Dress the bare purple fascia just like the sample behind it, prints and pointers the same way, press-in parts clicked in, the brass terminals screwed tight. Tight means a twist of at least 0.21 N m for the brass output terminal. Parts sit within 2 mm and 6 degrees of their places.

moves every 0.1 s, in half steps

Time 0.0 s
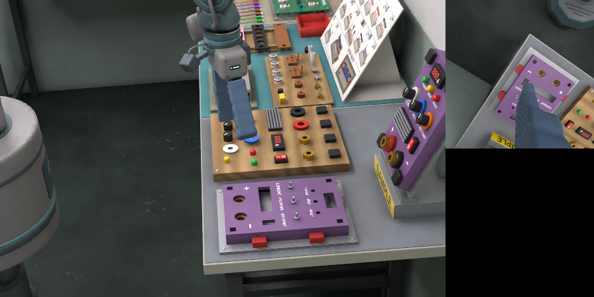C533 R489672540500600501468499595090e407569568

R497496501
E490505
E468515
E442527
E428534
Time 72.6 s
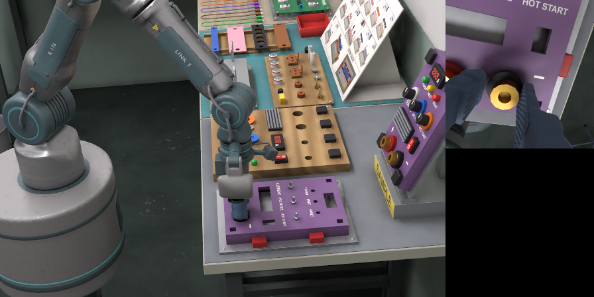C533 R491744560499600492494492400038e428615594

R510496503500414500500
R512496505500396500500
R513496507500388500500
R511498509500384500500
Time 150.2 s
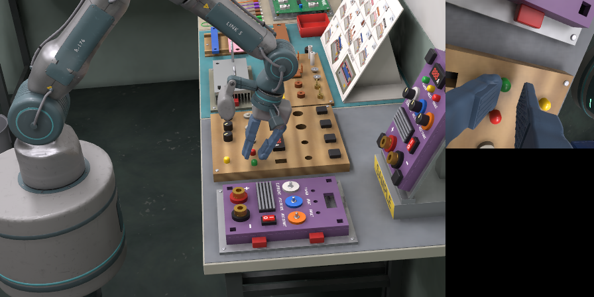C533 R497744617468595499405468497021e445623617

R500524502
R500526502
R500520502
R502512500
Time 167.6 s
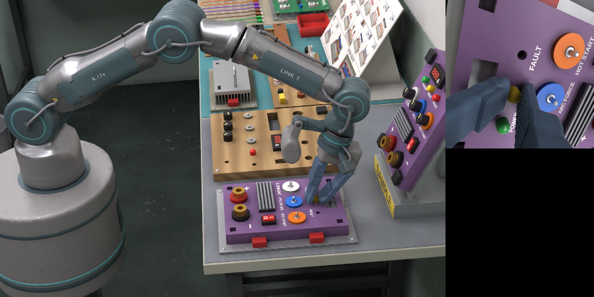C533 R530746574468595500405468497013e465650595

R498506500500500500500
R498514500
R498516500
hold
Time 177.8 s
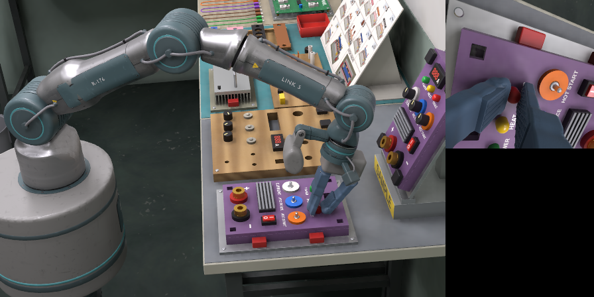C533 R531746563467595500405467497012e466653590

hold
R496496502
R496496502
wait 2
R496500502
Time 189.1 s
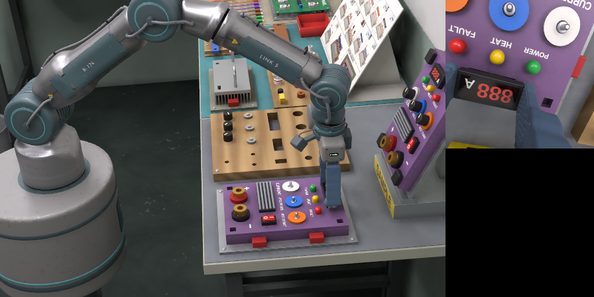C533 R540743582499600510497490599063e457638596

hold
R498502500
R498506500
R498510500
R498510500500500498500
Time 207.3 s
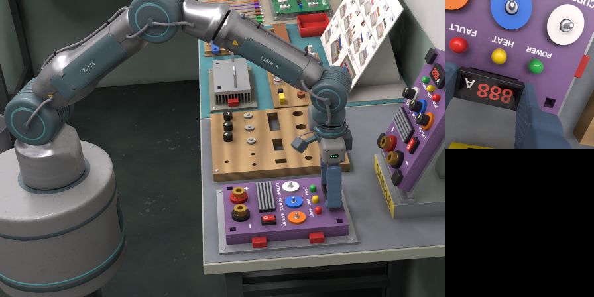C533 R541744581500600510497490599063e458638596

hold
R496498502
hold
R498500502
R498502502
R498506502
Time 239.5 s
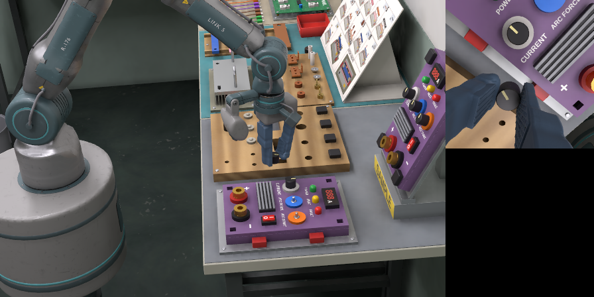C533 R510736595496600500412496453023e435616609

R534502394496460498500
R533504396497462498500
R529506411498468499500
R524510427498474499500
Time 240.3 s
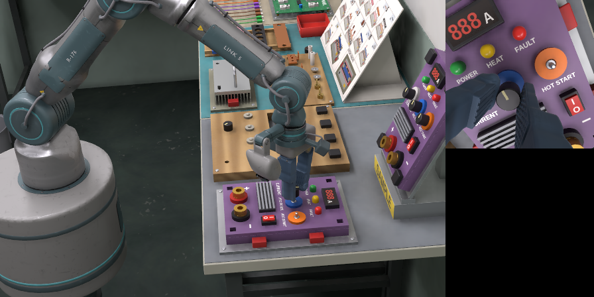C533 R519741570498600498431497427023e444625596

R499498501
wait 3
R497496503
hold
R497496503
hold
hold
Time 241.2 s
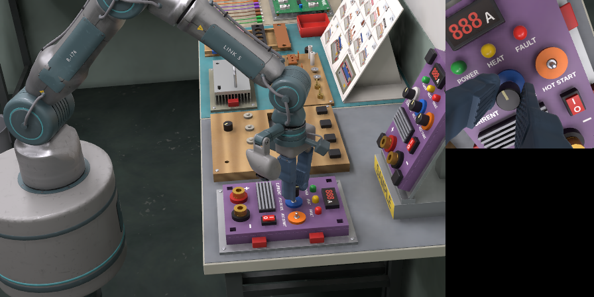C533 R519741571498600498431497427023e444625596

R497502503
R497506503
R497510503
R497510500
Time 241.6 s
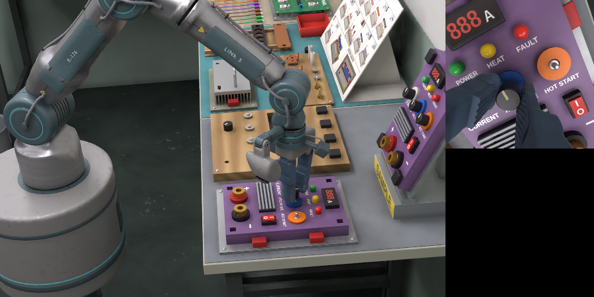C533 R519743571498600498431497427023e444625596

R497506500
hold
R499498501
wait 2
R499504501
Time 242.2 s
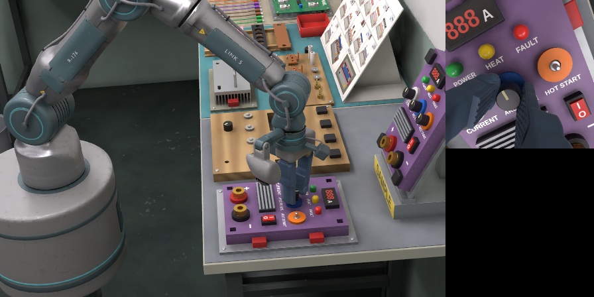C533 R519743571498600498431497427023e445626596

R499512501
R499518501
R497518503
R496520501
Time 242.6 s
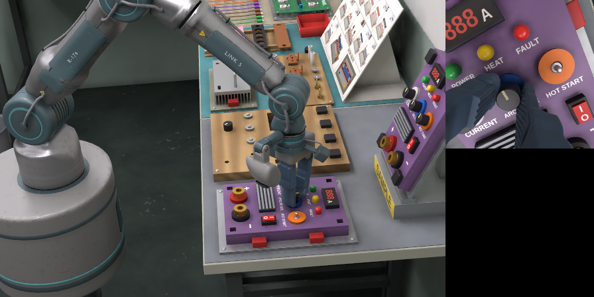C533 R519745571498600498431497427023e446626596

hold
hold
R497504503
R497492503
R497488503
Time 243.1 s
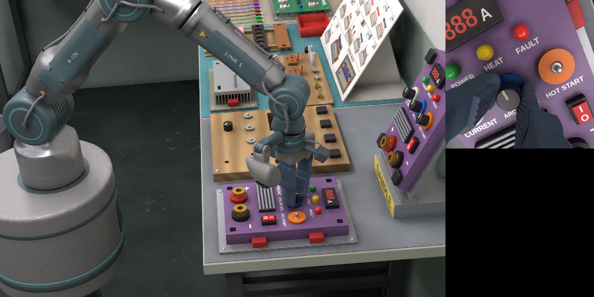C533 R519745571498600498431497427023e445626596

hold
R499490501
R499494501
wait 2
R499496501
R499496501500500500510
R499498501500500500505
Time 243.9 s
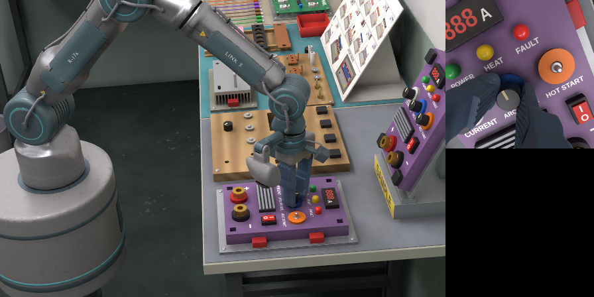C533 R519745571498600498431497427023e445626596

hold
hold
hold
hold
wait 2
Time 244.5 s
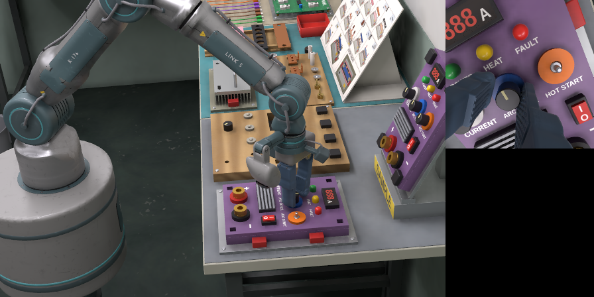C533 R519745571498600498431497427028e445626596

R499486501
R496472504500502500500
R491460514500514500500
R487456529499530499503
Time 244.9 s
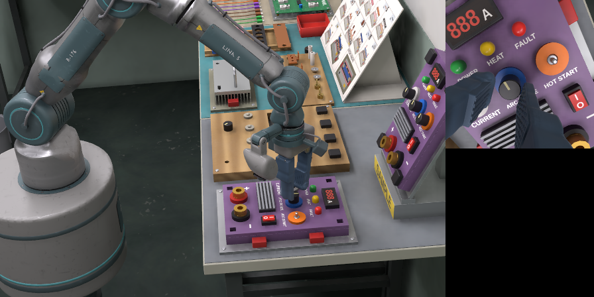C533 R518740572498600498427497432028e443624596

R482462550499550499500
R478472566500568500500
R476486571502576501500
R475490571502578501500
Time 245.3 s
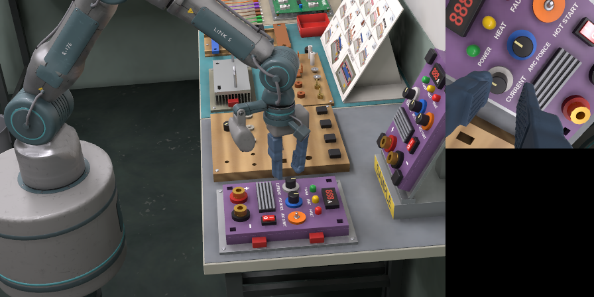C533 R514735585497600499404497474031e438619602

R474492571500578500500
R474494574500578500500
R475496575502578500500
R475496573502580500500
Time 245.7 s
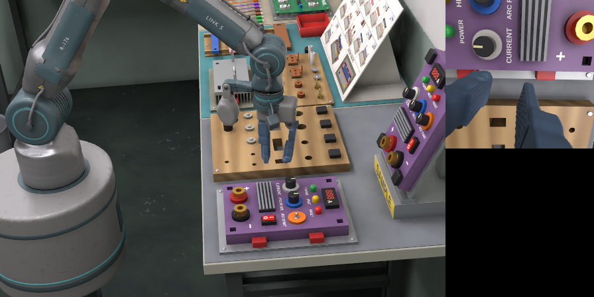C533 R509735598497600500403497523031e434616609

R474496572502580500500
R474498573502578499500
R475500572502578499500
R476502573502578499500
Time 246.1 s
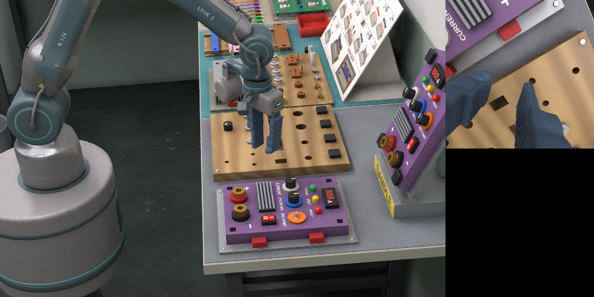C533 R504735615498600502436497577031e430613615

R475502573503578500500
R475502573503578500500
R476502573502578501500
R475504572500578500500
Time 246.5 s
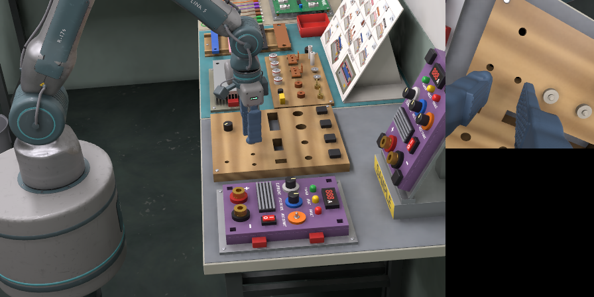C533 R499736630499600503487497599031e427611620

R476504573500580498500
R474506573502580498500
R477506573504578498500
R476508570502578500500
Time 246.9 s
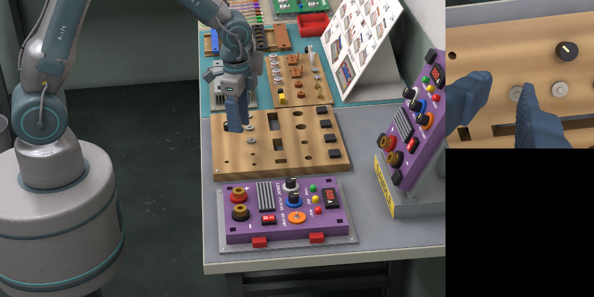C533 R494738645502600503543497590031e424610626

R476510570502578499500
R476512567502574499500
R480514559503564500500
R485514547503552500500
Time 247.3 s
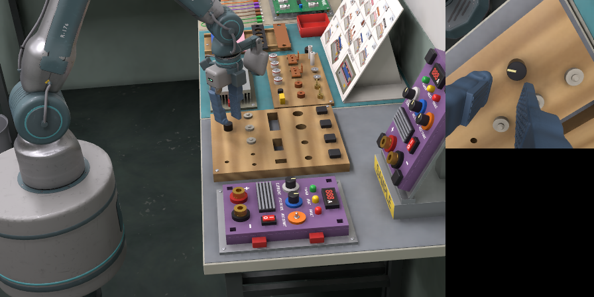C533 R490741658503600502581497558031e423611632

R489516530503536500500
R492514516501520498500
R496508507
R496500503500502500500
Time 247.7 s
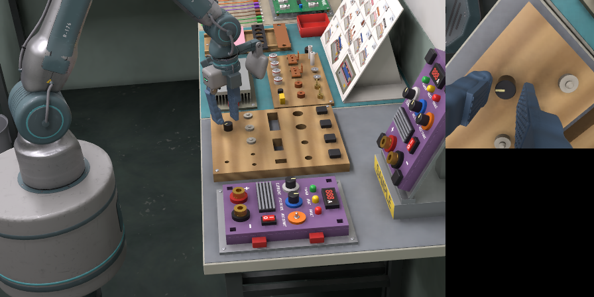C533 R489743661504600501588496547031e425612635

hold
hold
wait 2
R499498497
R500498496
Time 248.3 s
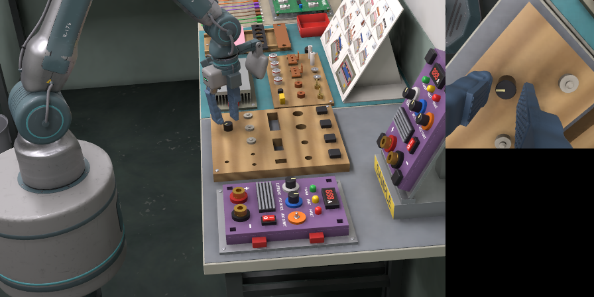C533 R489743661503600501588496547031e425612635

hold
hold
hold
R498508499500498500500
R497518496500496500500
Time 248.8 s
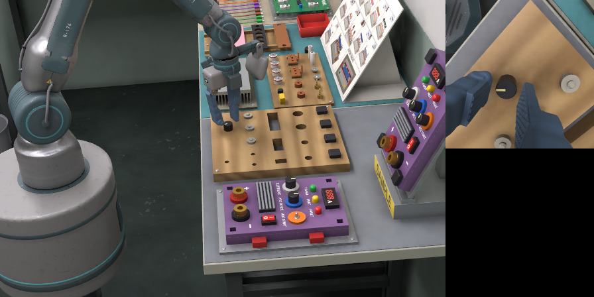C533 R489745661503600501588497548031e425612635

R497524496
R496522498
R496518500
R496510498
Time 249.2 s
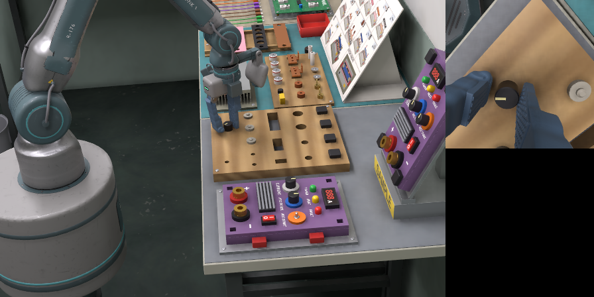C533 R489749661503600501587497549031e428614636

R496502498
hold
hold
R498498499500500500482
hold
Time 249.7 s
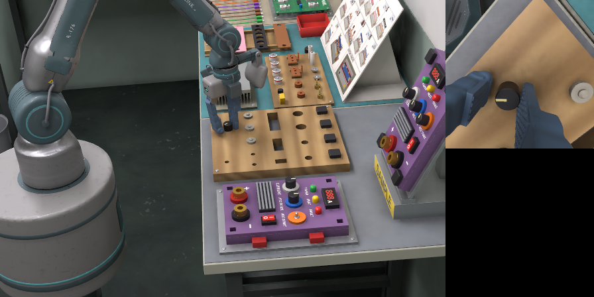C533 R489750660503600501587497549031e428614636

hold
hold
hold
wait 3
R498488499
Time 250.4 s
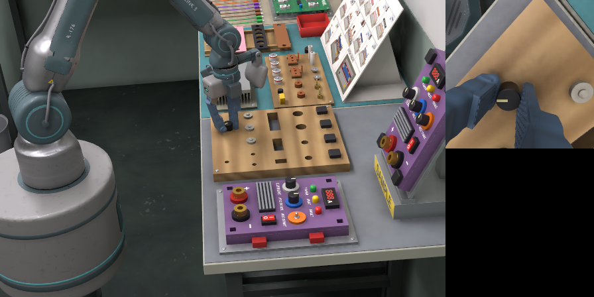C533 R489750660503600501587497549023e428614636

R500476496500496500500
R505468475500482500500
R512470450500466500500
R522472424500452500500
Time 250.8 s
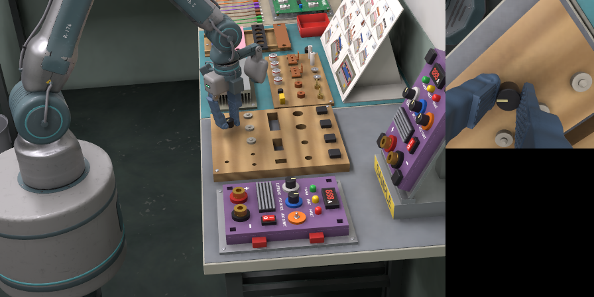C533 R489745657503600502583497556023e425612632

R526476407500440500500
R528480396499432501500
R529482394499428501500
R531484394497428499500
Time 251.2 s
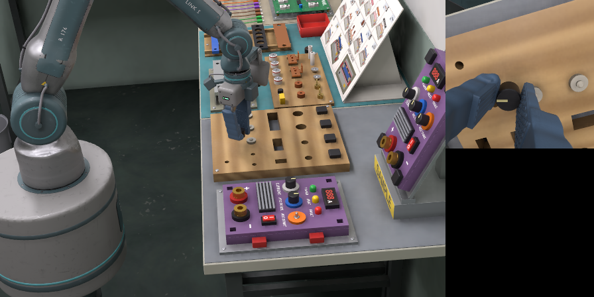C533 R496740636501600504545496589023e426611623

R529486393497428499500
R528488394497428499500
R528488394498428500500
R529490393498428500500
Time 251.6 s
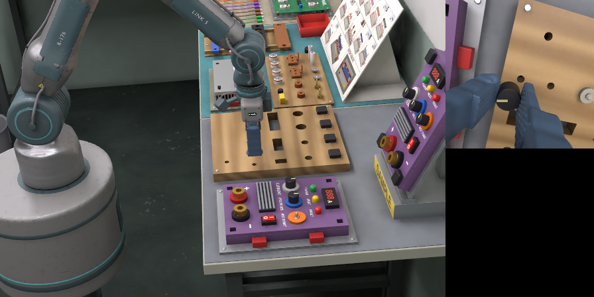C533 R502738614500600504495496600023e429613614

R529492393498428500500
R529494394496428499500
R530494394496426499500
R530494395497426501500
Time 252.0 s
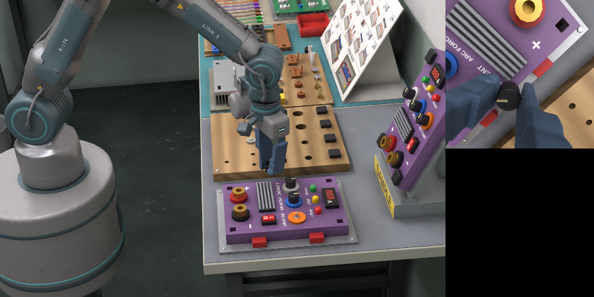C533 R509737591498600504445496584023e435616605

R528496394497428501500
R528500397497430500500
R526502401499432499500
R523506414497440499500
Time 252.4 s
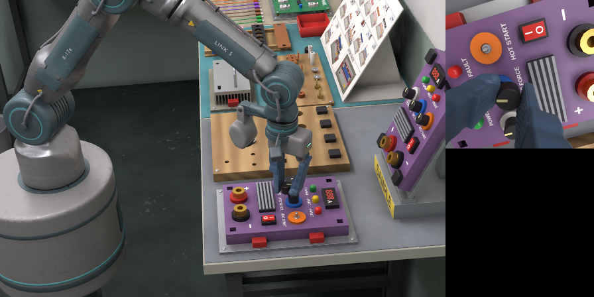C533 R515737570497600503411496546023e441623595

R518510432497454499500
R510514460497470499500
R505514482499484498500
R500508494
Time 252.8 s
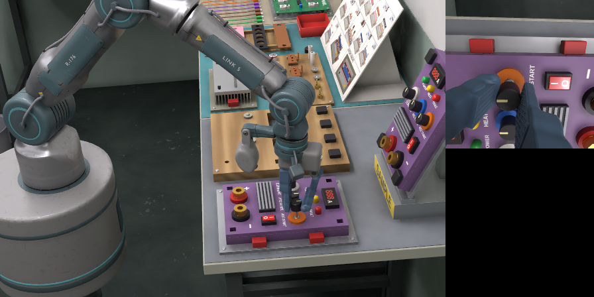C533 R518740560497600501403496524023e444627590

hold
hold
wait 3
R497496505
hold
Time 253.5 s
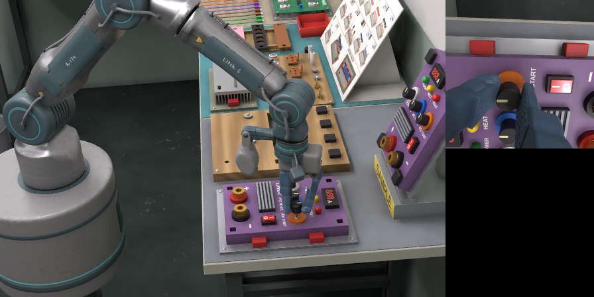C533 R518741559497600501403497523023e445627590

hold
hold
R498502500500504500500
R498506500500508502500
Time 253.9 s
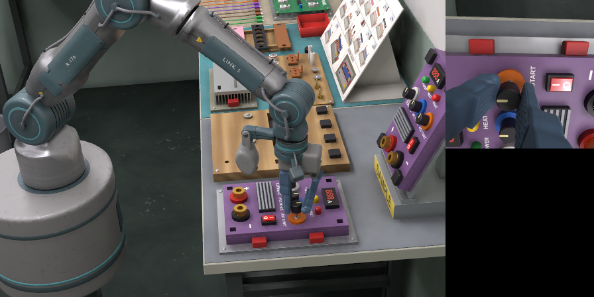C533 R518741560497600501403497525023e445627590

R498510500
R499510502
R497506503
hold
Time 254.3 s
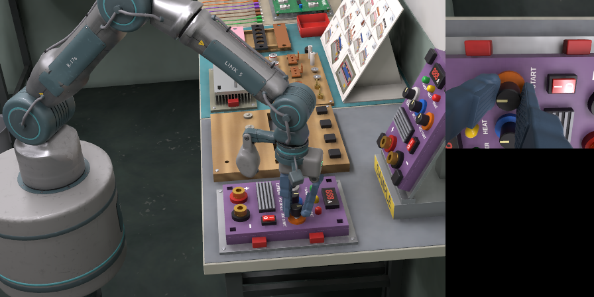C533 R518743560496600502404496526023e446628589

hold
hold
R498504501
R498512501
R498518501
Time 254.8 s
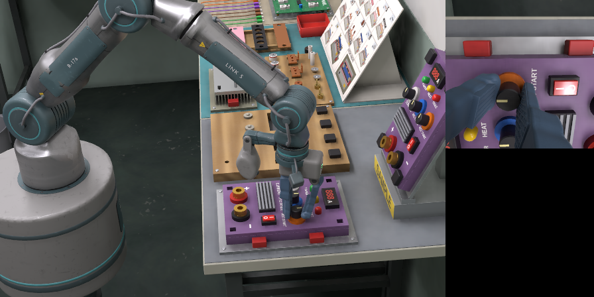C533 R518745560496600502404496526023e446629589

R496518501
R497518503
hold
hold
R497504503
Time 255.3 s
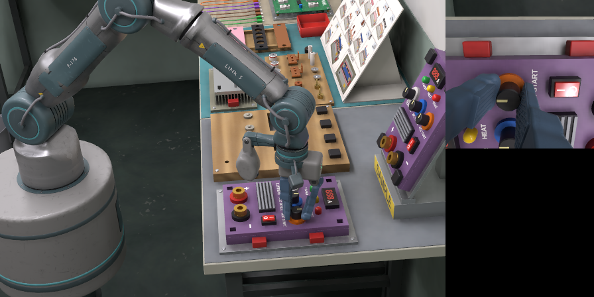C533 R518745560497600501404497526023e447629589

R497492503
R497488503
hold
R497490503
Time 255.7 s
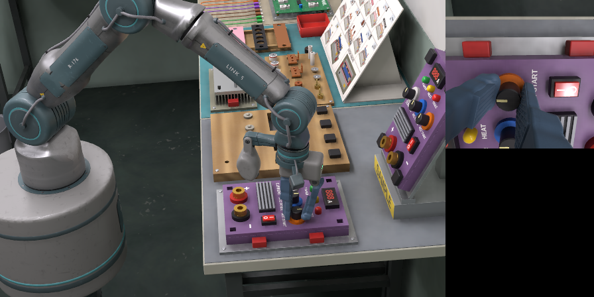C533 R518745560496600502404496526023e446629589

R497492503
hold
R497494503
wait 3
R497496503500500500510
R497496503500500500505
hold
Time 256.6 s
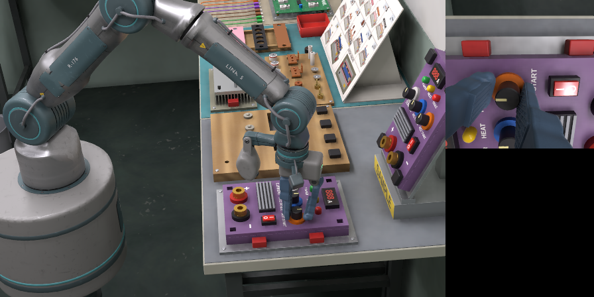C533 R518745560496600502404496526028e446629589

R498498501
hold
hold
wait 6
R496486499
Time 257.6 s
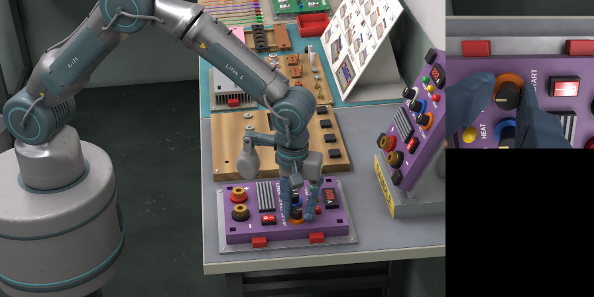C533 R518745560496600502404496526028e447629589

R497474503500502500500
R502464516500508500500
R511462532500516500507
R521468548501526502500
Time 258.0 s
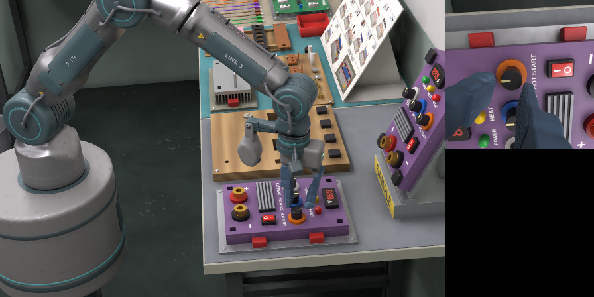C533 R520738564496600502406496534032e445627591

R527478560501534502500
R530488568501536502500
R530492570503536501500
R530494568503538501500
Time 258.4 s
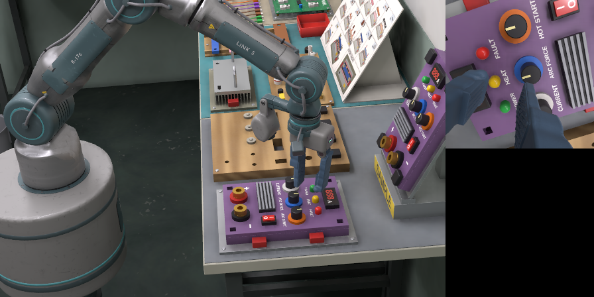C533 R526736577495600504418493557035e448628597

R531496568504538502500
R531498570502536503500
R531500568501536501500
R530500569503538500500
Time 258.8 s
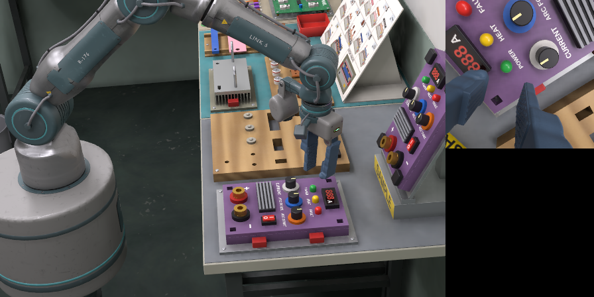C533 R533737592494600507437491577035e452631602

R530502569504538501500
R531504568504538501500
R531506570503536499500
R530506569503536499500
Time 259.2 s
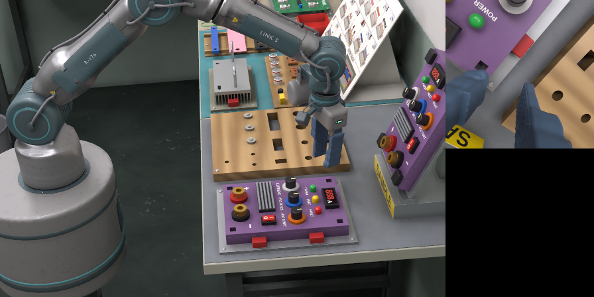C533 R540738606495599510460489591035e456634607

R531506570504536500500
R529510567504536500500
R528512565504536499500
R525514558502532499500
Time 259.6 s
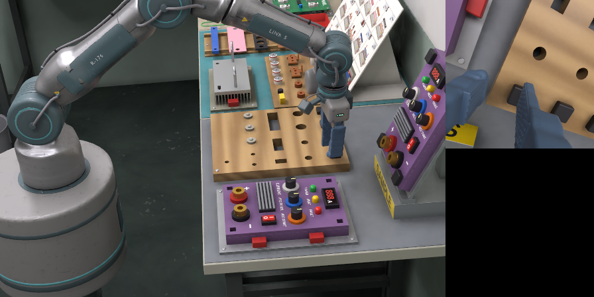C533 R547741620498599513486487598035e460638613

R521516544502524498500
R513516530502514498500
R507514517502508498500
hold
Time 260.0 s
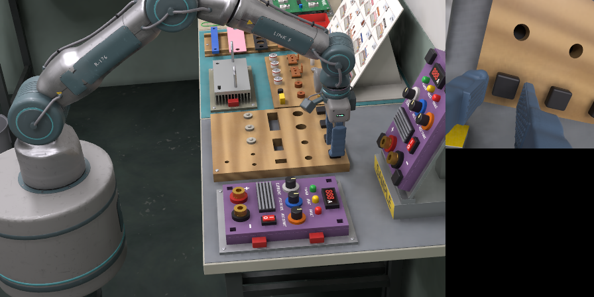C533 R550745625499599514495486599035e463642616

R498500504500502500500
hold
hold
R498506502
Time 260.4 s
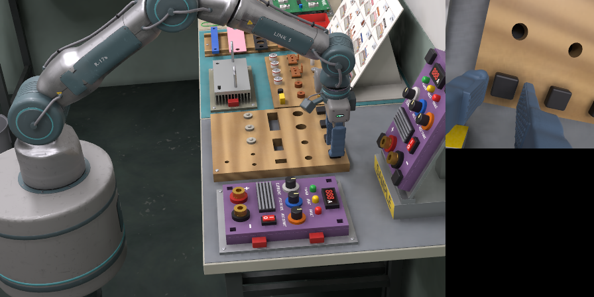C533 R550745625499599514496486599035e463642616

R500514502
R500520502
R498518502
R496514500
